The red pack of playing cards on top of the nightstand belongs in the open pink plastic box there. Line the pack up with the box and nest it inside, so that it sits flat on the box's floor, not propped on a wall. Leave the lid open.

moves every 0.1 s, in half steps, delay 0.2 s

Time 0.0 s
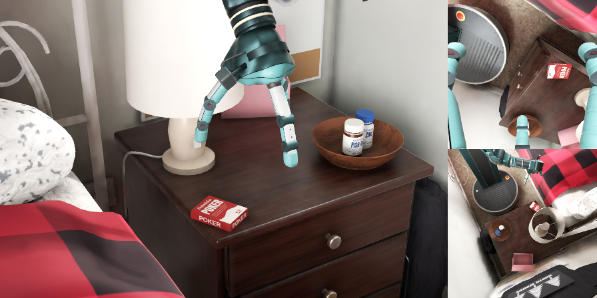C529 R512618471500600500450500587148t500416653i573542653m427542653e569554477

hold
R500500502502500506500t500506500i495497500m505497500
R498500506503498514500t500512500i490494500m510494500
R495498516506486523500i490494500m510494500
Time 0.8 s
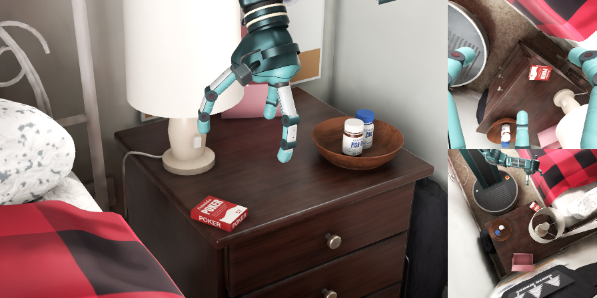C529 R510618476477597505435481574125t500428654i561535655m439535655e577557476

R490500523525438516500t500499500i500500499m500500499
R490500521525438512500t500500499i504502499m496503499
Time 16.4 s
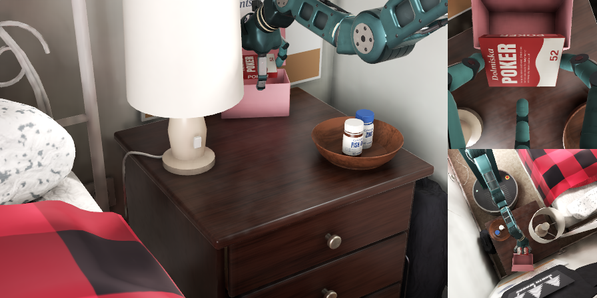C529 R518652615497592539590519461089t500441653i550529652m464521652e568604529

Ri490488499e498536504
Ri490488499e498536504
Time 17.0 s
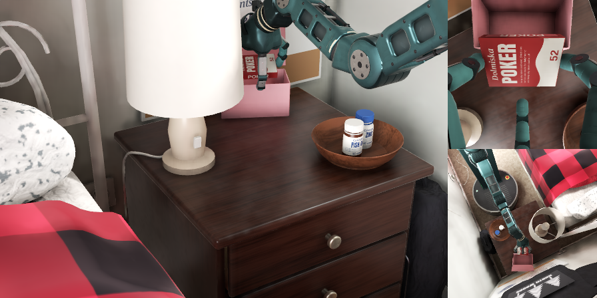C529 R518652615497592539590519461089t500441653i550529652m464521652e567615530

Ri490488499e495530508
Ri490488499e495530508
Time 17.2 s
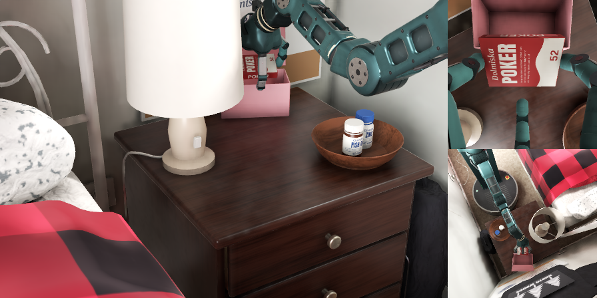C529 R518652615497592539590519461089t500441653i550529652m464521652e567619531

Ri490488499e495530508
Ri490488499e495528510
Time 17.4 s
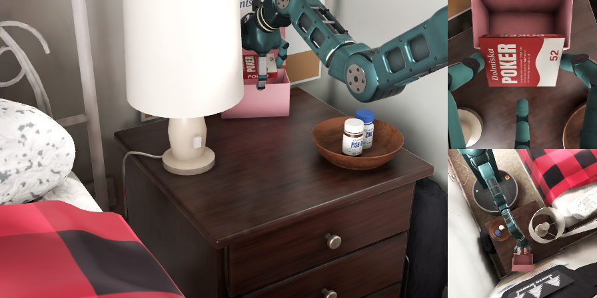C529 R518652615497592539590519461089t500441653i550529652m464521652e566622531

Ri490488499e495528510
Ri490488499e495526510
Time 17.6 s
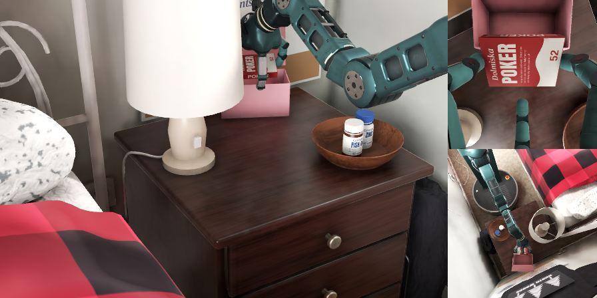C529 R518652615497592539590519461089t500441653i550529652m464521652e566625532

Ri490488499e495526510
Ri490488499e495526510
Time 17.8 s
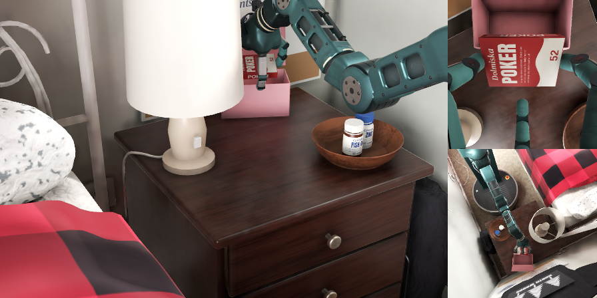C529 R518652615497592539590519461089t500441653i550529652m464521652e565628533

Ri490488499e495524512
Ri490488499e495524510
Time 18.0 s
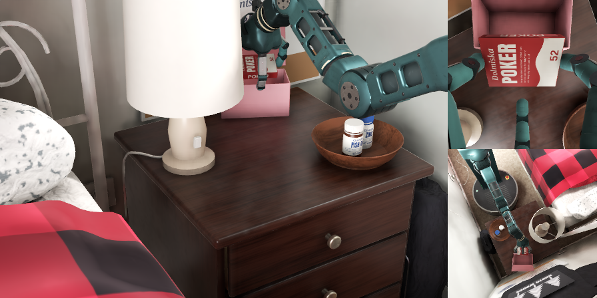C529 R518652615497592539590519461089t500441653i550529652m464521652e565631535

Ri490488499e495522512
Ri490488499e495522512
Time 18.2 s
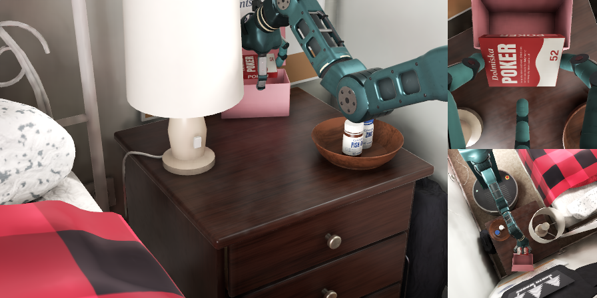C529 R518652615497592539590519461089t500441653i550529652m464521652e564634536

Ri490488499e493522512
Ri490488499e495522512
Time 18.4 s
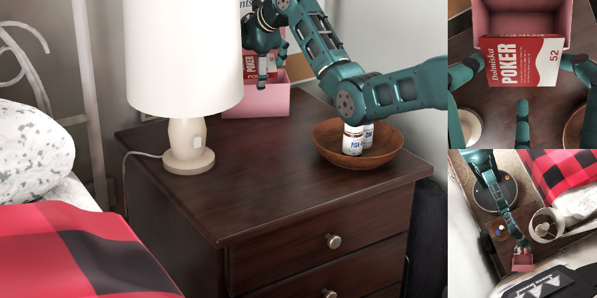C529 R518652615497592539590519461089t500441653i550529652m464521652e563636537

Ri490488499e495520512
R500500498i490488499e495516510
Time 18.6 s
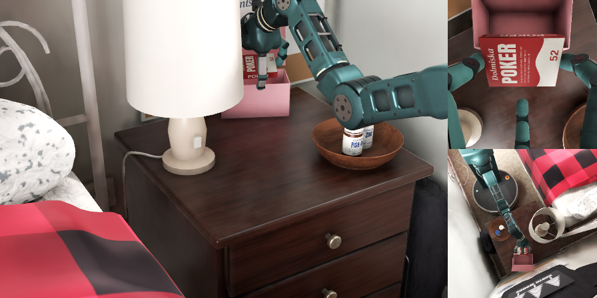C529 R518652615498592539590519461089t500441653i550529652m464521652e562638538

Ri490488499e495514508
R500500500i490488499e498512506
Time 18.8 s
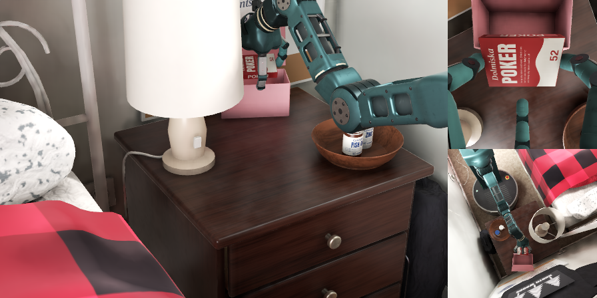C529 R518652615497592539590519461089t500441653i550529652m464521652e562640539

Ri490488499e498510506
Ri490488499e498510506
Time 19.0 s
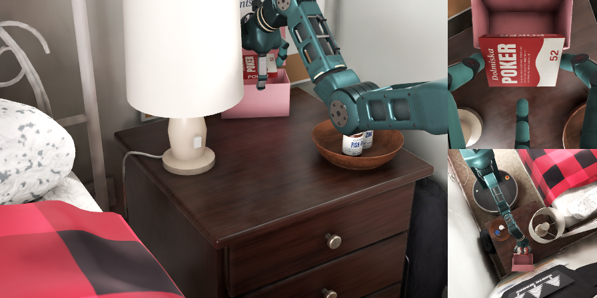C529 R518652615497592539590519461089t500441653i550529652m464521652e561642540

Ri490488499e498510506
R500500500i490488499
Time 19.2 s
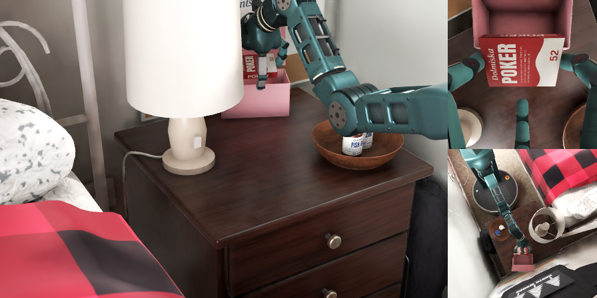C529 R518652615497592539590519461089t500441653i550529652m464521652e561643541

Ri490488499e500506502
Ri490488499
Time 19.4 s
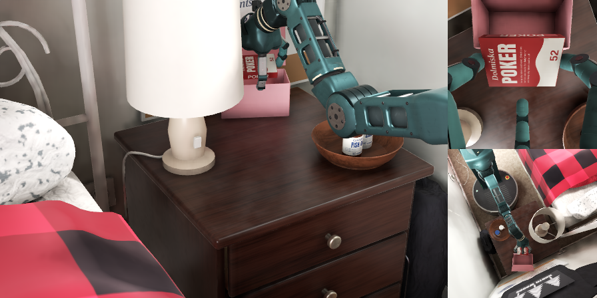C529 R518652615498592539590519461089t500441653i550529652m464521652e561643541

Ri490488499e500506502
R500500500i490488499
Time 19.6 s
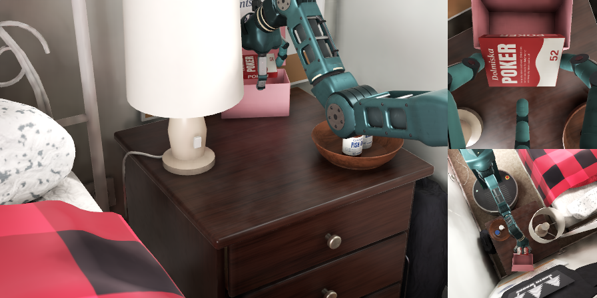C529 R518652615498592539590519461089t500441653i550529652m464521652e561644542

Ri490488499
Ri490488499
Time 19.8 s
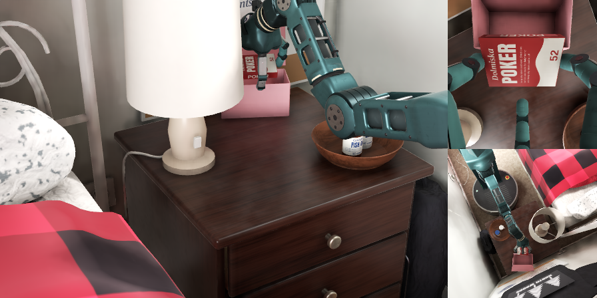C529 R518652615498592539590519461089t500441653i550529652m464521652e560644542

Ri490488499
Ri490488499
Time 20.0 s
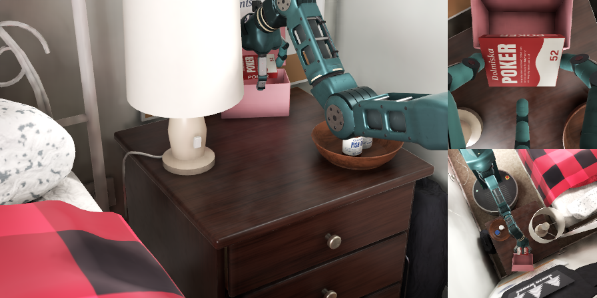C529 R518652615498592539590519461089t500441653i550529652m464521652e560644542

Ri490488499
Ri490488499
R500500502i490488499
R499500512i490488499
R500500526498500502500i490488499
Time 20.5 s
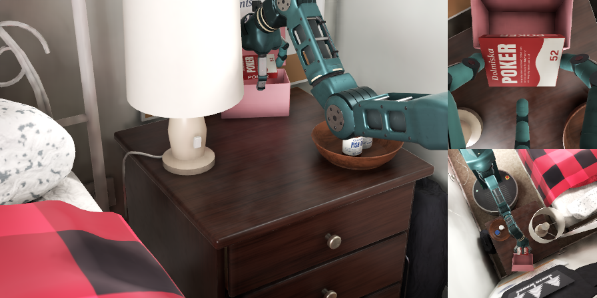C529 R518652615498592539590519461089t500441653i550529652m464521652e560644542

R498502546496502502500i490488499
R498504558496502500500i490488499
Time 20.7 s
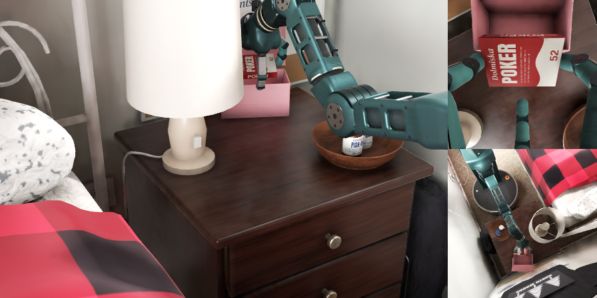C529 R518652618497592538590519460089t500441653i550529652m464521652e561642543

R499506560496500500500i490488499
R500508556496500502500i490488499
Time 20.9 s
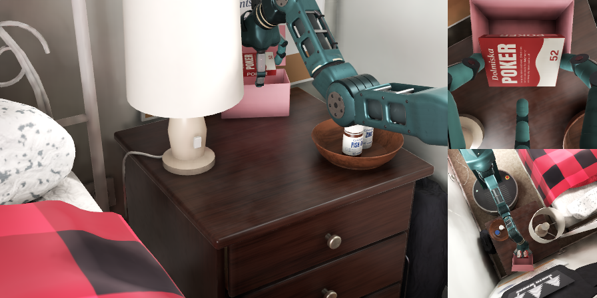C529 R517653624498593536590518459089t500441653i550529652m464521652e561635546

R499524540i490488499
R499550518i490488499
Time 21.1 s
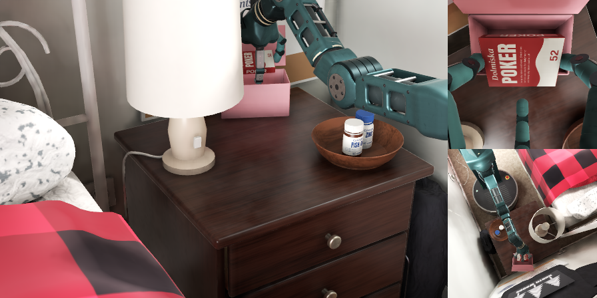C529 R517654630498594534590517459089t500441653i550529652m464521652e562626548

R500568506i490488499
R500570502500500500500i490488499
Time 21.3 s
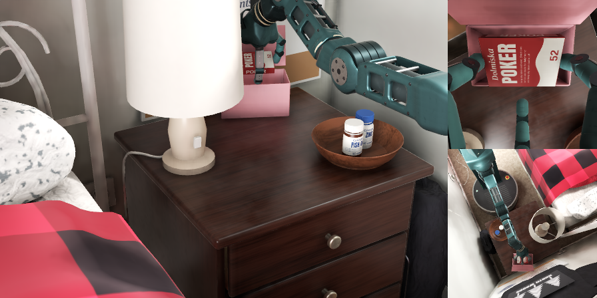C529 R517659633497594534589517459089t500441653i550529652m464521652e563625549

R500564498i490488499
R500556494498500500500i490488499
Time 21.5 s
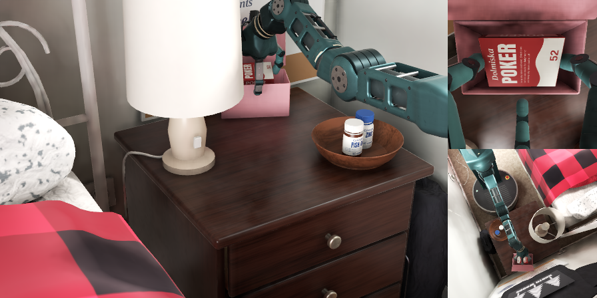C529 R517667633498594534589517459089t500441653i550529652m464521652e563629548

R499546490494500500500i490488499
R502538480490500499500i490488499
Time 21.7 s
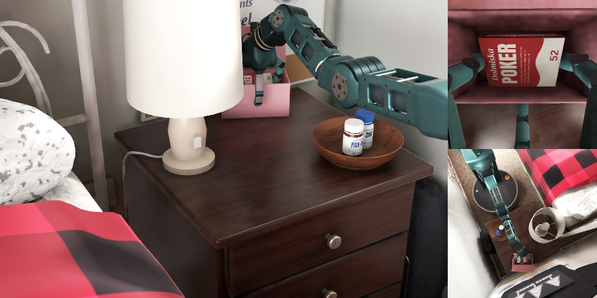C529 R517673632498594533589517459089t500441653i550529652m464521652e563632547

R502528470486500499500i490488499
R503518464482500499500i490488499
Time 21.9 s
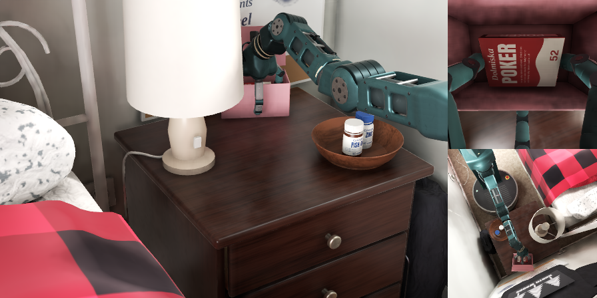C529 R517678629498596528589514458089t500441653i550529652m464521652e563634547

R500510470484500499500i490488499
R499508482488500499500i490488499
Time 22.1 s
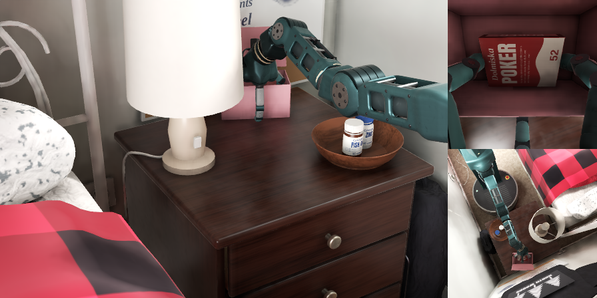C529 R517680626498597524590512457090t500441653i550529652m464521652e563635547

R500504494492500499500i490488499
R500502502i490488499
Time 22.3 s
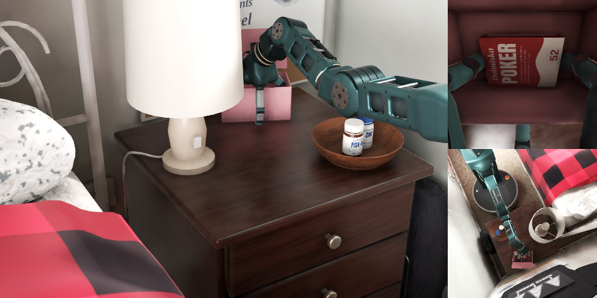C529 R517681624499598519590509457090t500441653i550529652m464521652e563634547

R502502504i490488499
Ri490488499
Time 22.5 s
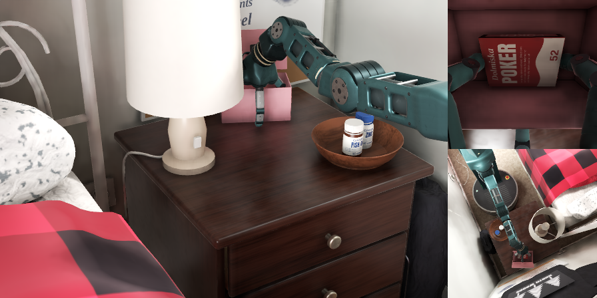C529 R517681624499598517590508456089t500441653i550529652m464521652e563632547

Ri490488499
Ri490488499
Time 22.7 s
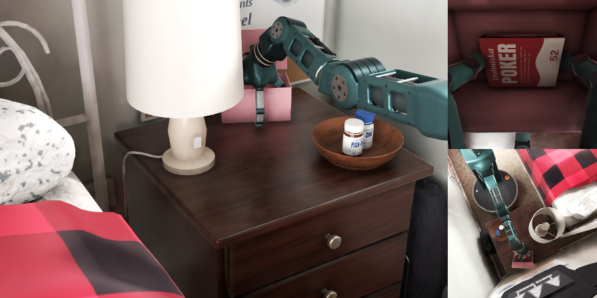C529 R518681624499598517590509456089t500441653i550529652m464521652e563631548

Rt499510500i490490500
Rt500505500i495494500
Rt500499500i501500500
Rm499501500
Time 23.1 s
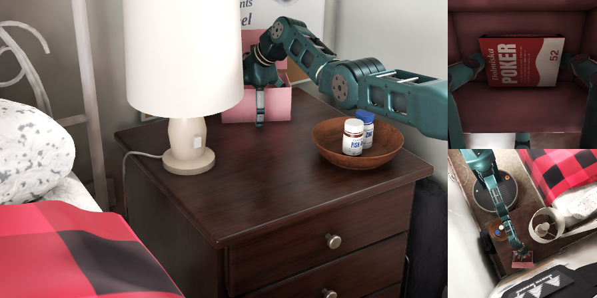C529 R518681624499598517590509456090t500441653i550529652m464521652e563631548

Rt500498500i501501500m498501500
Rt500498500i501501500m497502500
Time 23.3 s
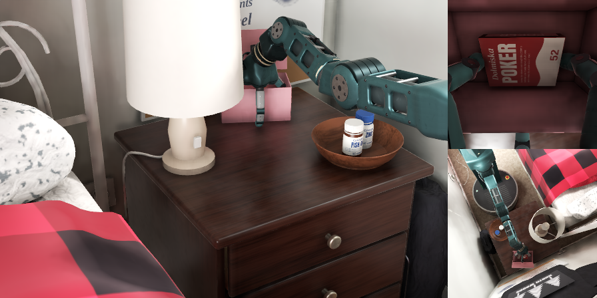C529 R518681624499598517590509456092t500439653i552530652m463521652e563631548

Rt500497500i503502500m496502500
Rt500495500i505503500m490506501
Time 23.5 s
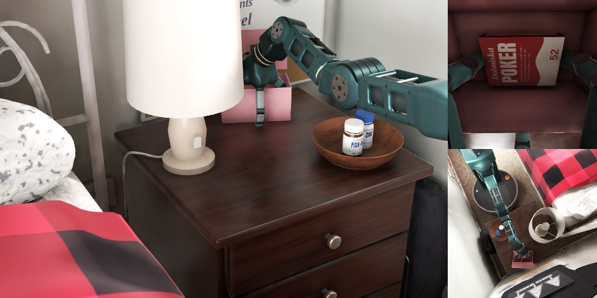C529 R518681624499598518590509456094t500438653i552530652m462522652e563631548

Rt500497500i503502500m486508501
Rt500501500i501500500m487507501
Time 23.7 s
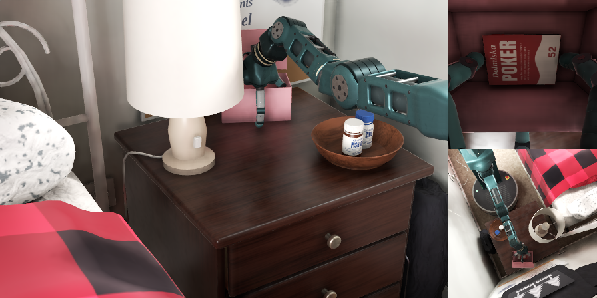C529 R518681624499598518590509456099t500436653i554531652m459524652e563631548

Rt500503500i498499500m492505500
Rm495503500
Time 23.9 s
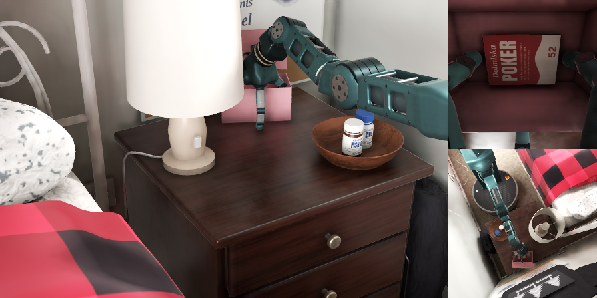C529 R518681624499598518590509456108t500435653i556532653m451529653e563631548

Rm496502499
R500494500m496502499
